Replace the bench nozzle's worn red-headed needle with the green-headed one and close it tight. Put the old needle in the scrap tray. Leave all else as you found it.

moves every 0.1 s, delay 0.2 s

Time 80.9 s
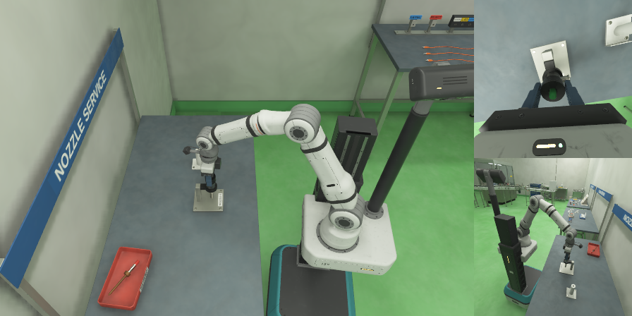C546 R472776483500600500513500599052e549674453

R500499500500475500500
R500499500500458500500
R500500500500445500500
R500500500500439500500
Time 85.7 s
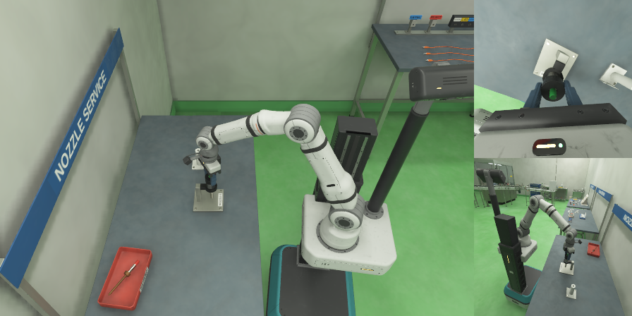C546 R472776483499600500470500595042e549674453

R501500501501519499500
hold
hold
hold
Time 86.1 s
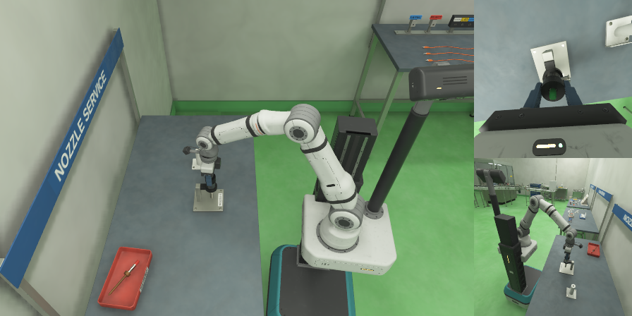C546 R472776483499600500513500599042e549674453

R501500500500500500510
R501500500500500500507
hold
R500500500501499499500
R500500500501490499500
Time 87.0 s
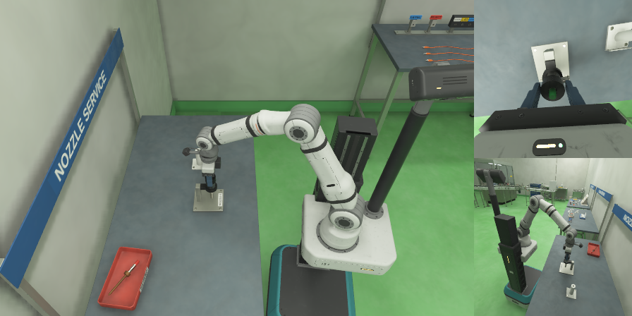C546 R473776483500600500490500600049e549674453

R500500500500437499500
R500500500500437500500
R500500500499437500500
R500500500500437500500
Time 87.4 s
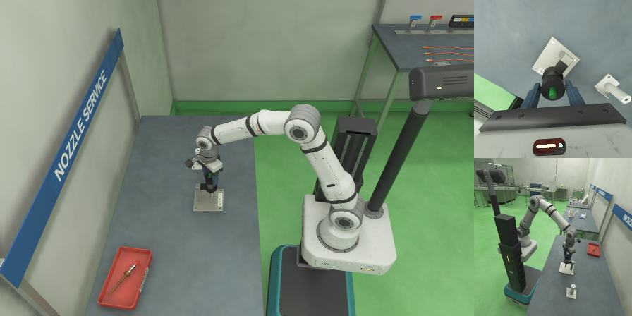C546 R473776484500600501419500558049e549674453

R500500500500437500500
R500500499500437500500
R500500500500437499500
R500500500500437499500
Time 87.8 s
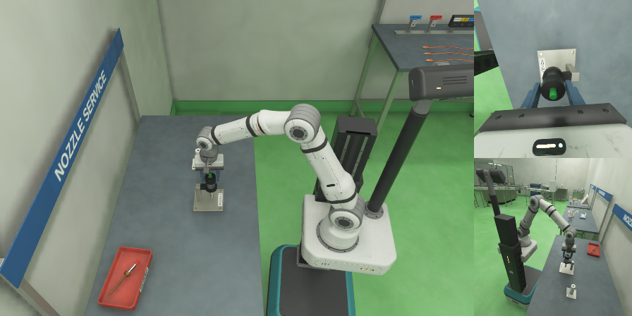C546 R472776484499600500403499474049e549674453

R500500500500436499500
R500499500500436500500
R500500500500437500500
R500500500500437500500
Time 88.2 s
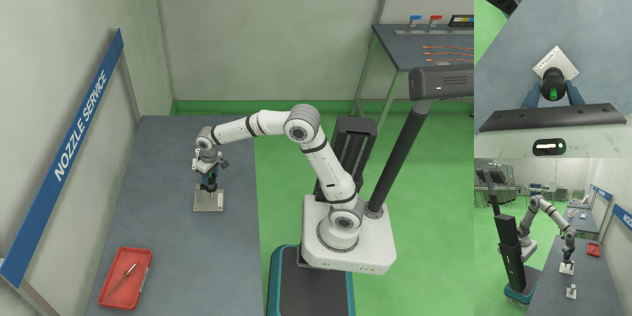C546 R473776484500600500459500409049e549674453

R500500500500437500500
R500500500500437500500
R500500500500437499500
R500500500500441499500
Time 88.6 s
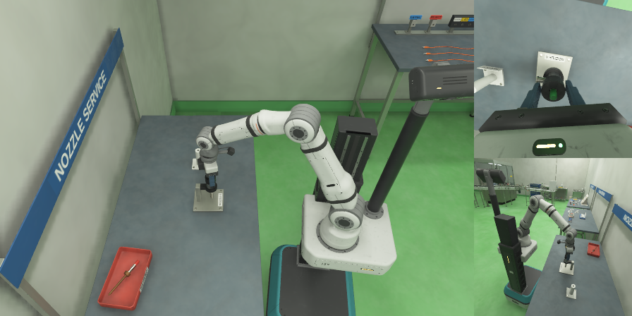C546 R472776484499600500545500411049e549674453

R500499500500448500500
R500499500500462500460
R500499500500481500460
R500500499500495500460
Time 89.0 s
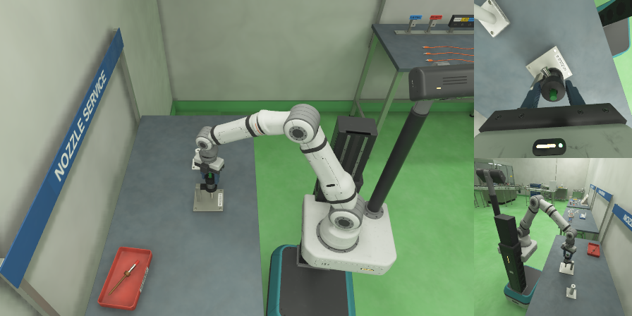C546 R473776484500600500595500469049e549674453

R500500500500500500460
R500500500500500500490
R500500500500500500490
R500500500500510500490
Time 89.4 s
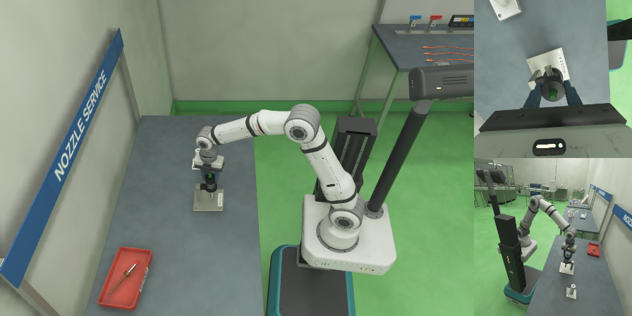C546 R472776484500600500598500478043e549674453

R500500500500526500500
R500500500500543500500
R500500500500555500500
R500500500500561501500
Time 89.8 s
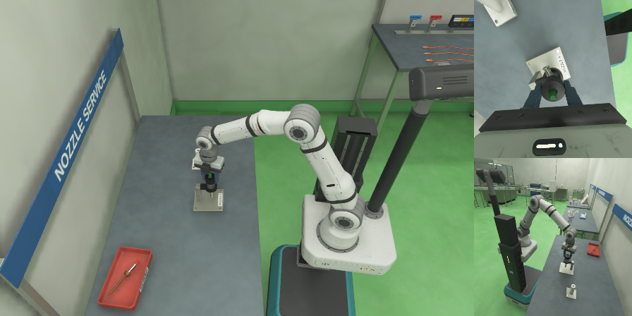C546 R473776484500600500590500456043e549674453

R500500500501563501500
R499500500501563500500
R499500500501563500500
R499500500501563500500
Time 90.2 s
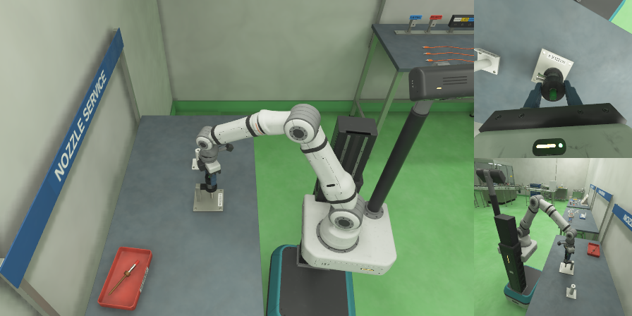C546 R473776483500600500526500404043e549674453

R499500501501563500500
R499500501501563500500
R499500501501564500500
R500500501501564500500
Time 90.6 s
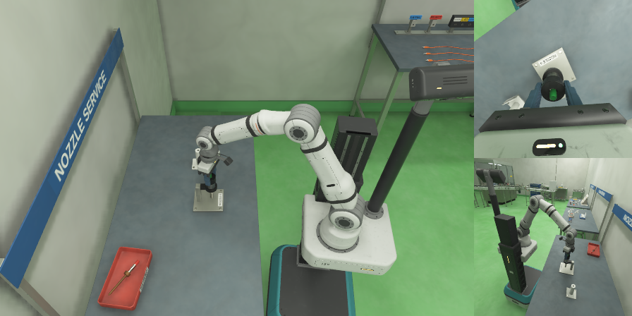C546 R473776483500600499442499418043e549674453

R500500501501563500500
R500500501501563500500
R500500501501563500500
R500500501501563500500
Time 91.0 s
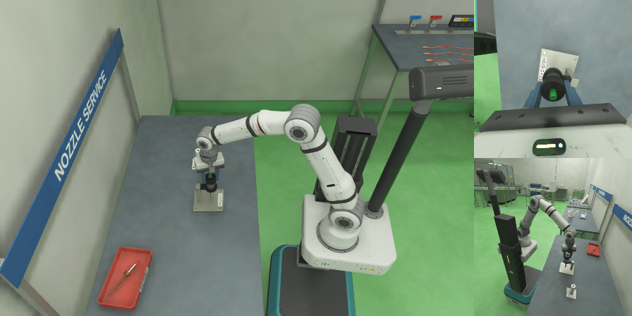C546 R472776483499600499400499494043e549674453

R501500501501563500500
R501500501501564500500
R501500501500564500500
R501500501500559500500
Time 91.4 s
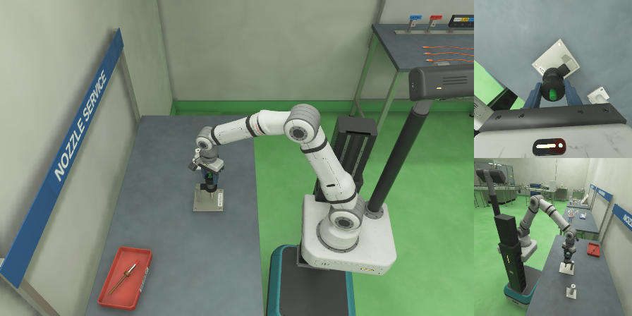C546 R472776483499600500432500573043e549674453

R501500501500552500500
R501500501500537500500
R501500500500519500500
hold
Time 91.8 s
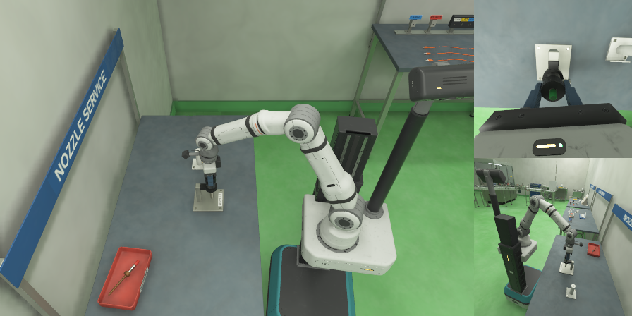C546 R472776483499600500504500600043e549674453

hold
hold
R501500500500500500510
R501500500500500500507
hold
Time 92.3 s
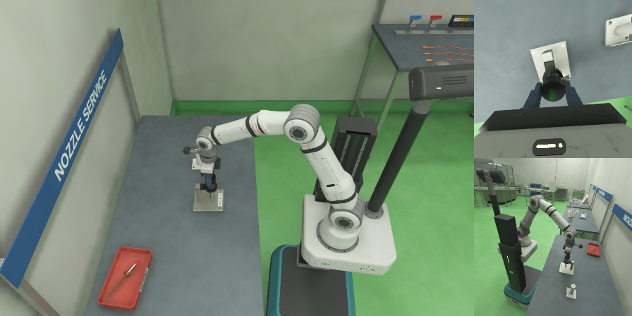C546 R472776483499600500514500599043e549674453

hold
R500500500500490500500
R500500500500474499500
R500500500500457499500
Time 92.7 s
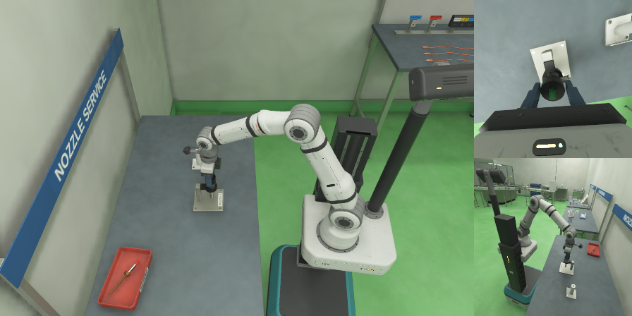C546 R472776483499600500513500599050e549674453

R500500500500445500500
R500499500500439500500
R500499500500437500500
R500500500500437500500
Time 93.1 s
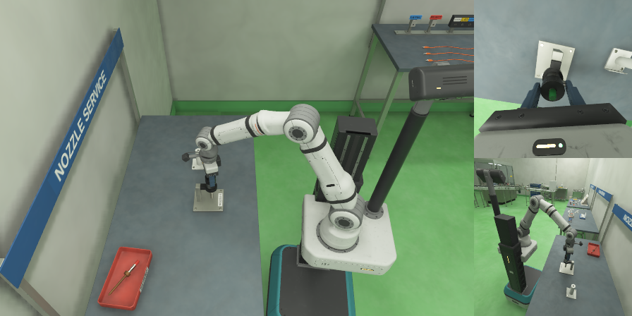C546 R472776484500600500452500588050e549674453

R500500500500437500500
R500500500500437500500
R500500500500436499500
R500500500500437499500
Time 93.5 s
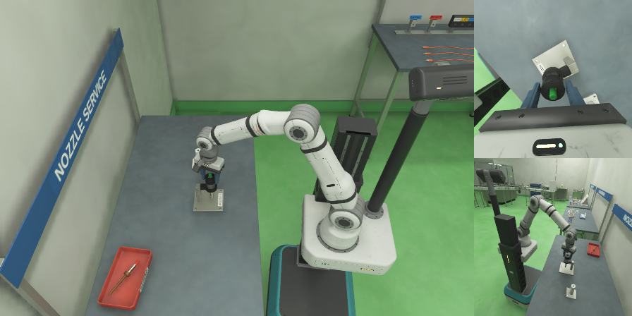C546 R472776484499600501402499518050e549674453

R500500500500437499500
R500500499500437500500
R500500499500436500500
R500499500500437500500
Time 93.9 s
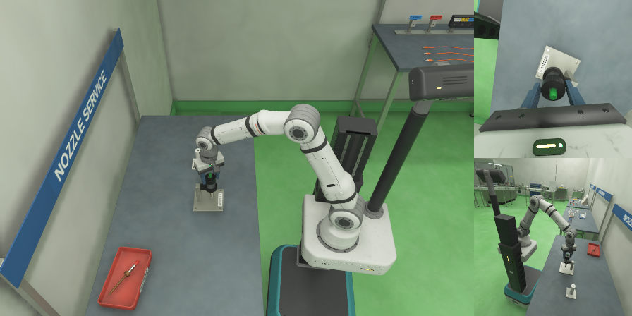C546 R472776484500600501424500435050e549674453

R500500500500437499500
R500500500500437499500
R500500500500437499500
R500499500500437500500
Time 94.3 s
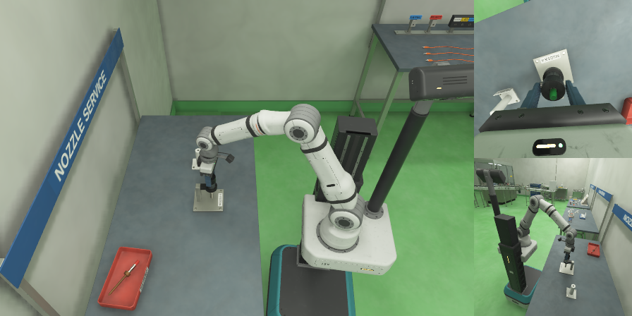C546 R472776483500600500502500400050e549674453

R500500500500436500500
R500500500500440500500
R500500500500448500500
R500500500500463500460
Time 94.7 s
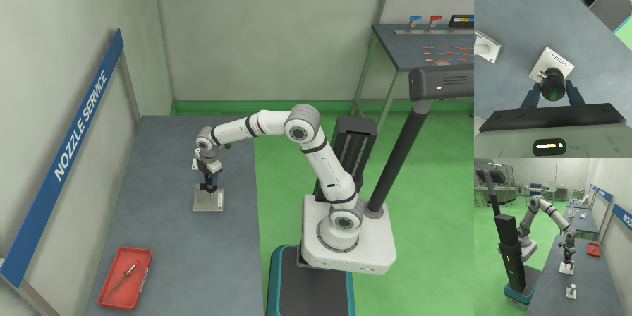C546 R472776483500600500579501439050e549674453

R501500500500481500460
R500500500500495500460
R500499500500500500460
R500499500500500500490
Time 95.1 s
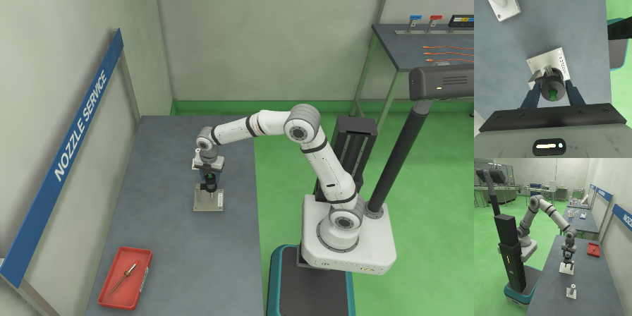C546 R472776484499600500598501478044e549674453

R500499500500500500490
R500499500500510500490
R500499500500526500500
R500499500500543500500
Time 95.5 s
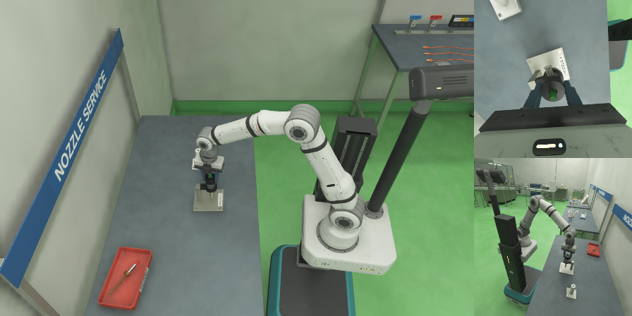C546 R472776484499600500597501474043e549674453

R500499500500555500500
R500499500500561500500
R500499500500563500500
R500499500500563500500
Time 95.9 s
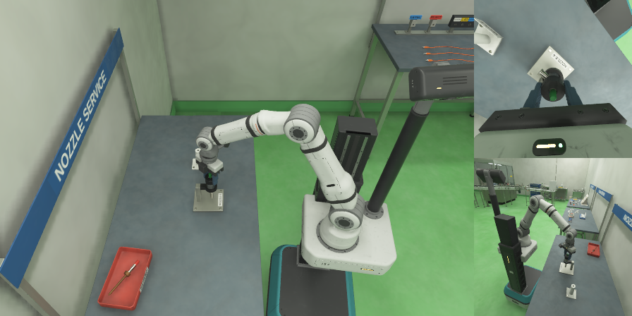C546 R473776483500600500557500418043e549674453

R500499500500563500500
R500499500500563500500
R500499500500564501500
R500499501500564501500
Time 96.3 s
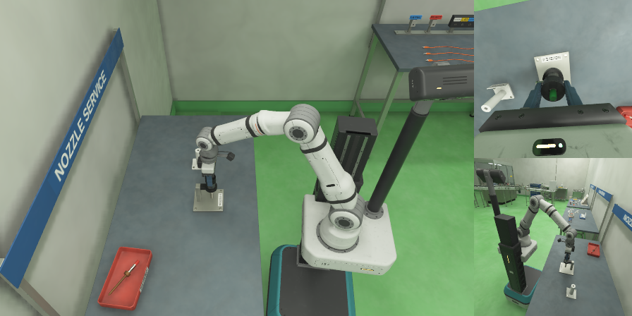C546 R473776483500600500472500404043e549674453

R500499501500563500500
R500499501501563500500
R500499501501563500500
R500499501501564500500
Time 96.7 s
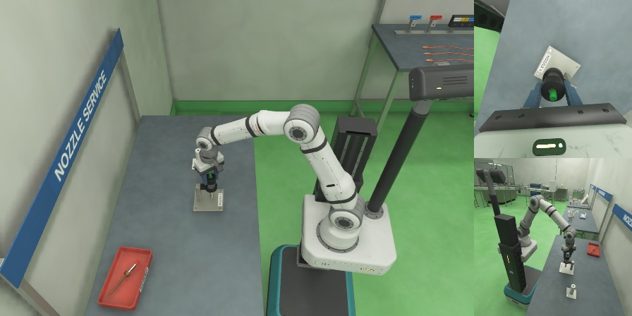C546 R472776483500600500408500461043e549674453

R500499501501564500500
R500499501501563500500
R500499501501563500500
R501499501501563500500
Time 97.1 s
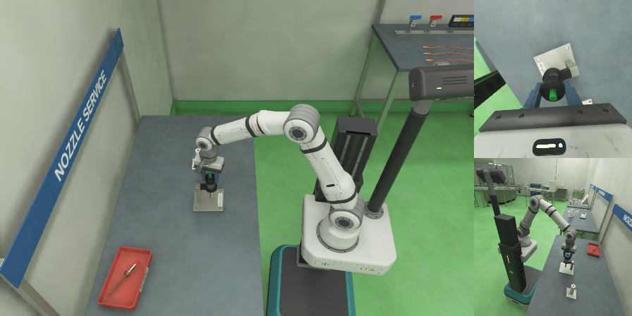C546 R472776483500600500412500547043e549674453

R501499501501564500500
R501499501501560500500
R500499500500554500500
R499499500500540501500
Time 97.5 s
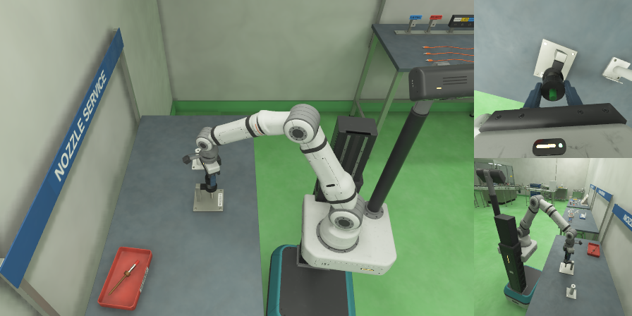C546 R473776483500600500477500597043e549674453

R499500500500521501500
hold
hold
R501500500500503499511
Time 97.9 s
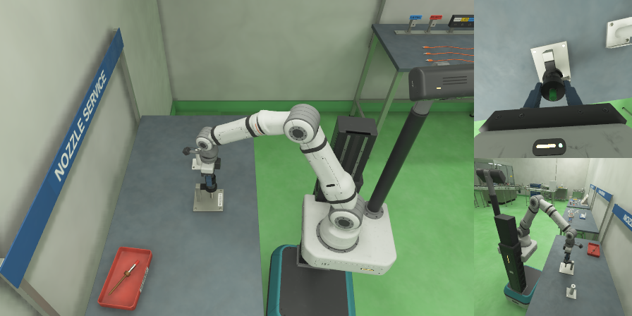C546 R472776483499600500511500599042e549674453

hold
hold
hold
R500498500500501500516
R500489500
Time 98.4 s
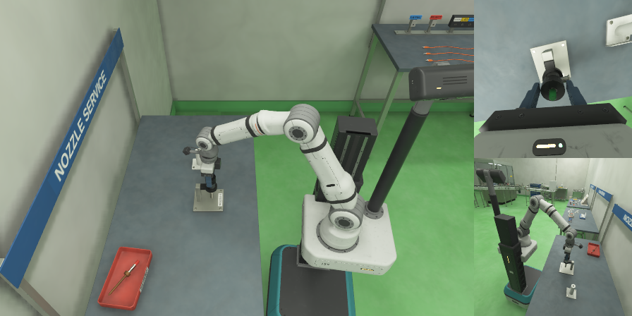C546 R473776483500600500513500599053e549674454

R500479500501499501500
R502467499502497502500
R505461498503495504500
R509465497505491507500
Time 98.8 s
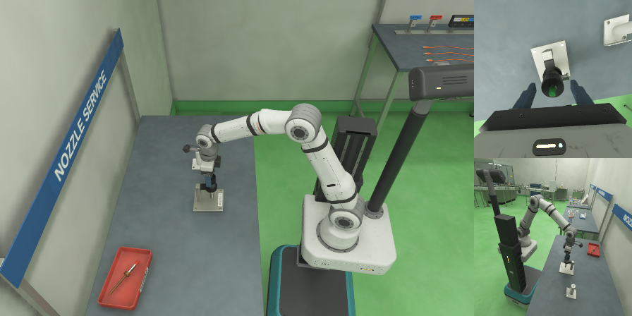C546 R473771483499600501512499599069e552672452

R511475496506488510500
R512482495507486511500
R512483495507486511500
R512484495507487511500
